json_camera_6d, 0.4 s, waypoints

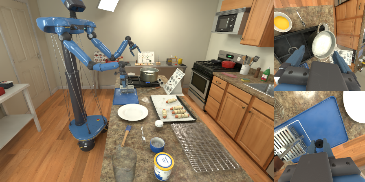R -126 -55 1419, 11 93 36, -18 37 -91, 26. L 1 -501 1835, 51 76 39, 82 -31 -48, 94. Base. Camera 1601, 2 -91 -42
{"right": {"position": [-0.126, -0.055, 1.419], "rotation": [0.977, -0.034, -0.210, -0.183, 0.372, -0.910], "gripper": 0.026}, "left": {"position": [0.001, -0.501, 1.835], "rotation": [0.250, -0.568, 0.784, 0.821, -0.305, -0.482], "gripper": 0.094}, "base": [0.000, 0.000, 0.000]}

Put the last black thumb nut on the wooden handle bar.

{"right": {"position": [-0.064, -0.156, 1.422], "rotation": [0.961, -0.264, 0.078, 0.156, 0.288, -0.945], "gripper": 0.015}, "left": {"position": [0.001, -0.502, 1.835], "rotation": [0.250, -0.568, 0.784, 0.821, -0.306, -0.483], "gripper": 0.094}, "base": [0.000, 0.000, 0.000]}
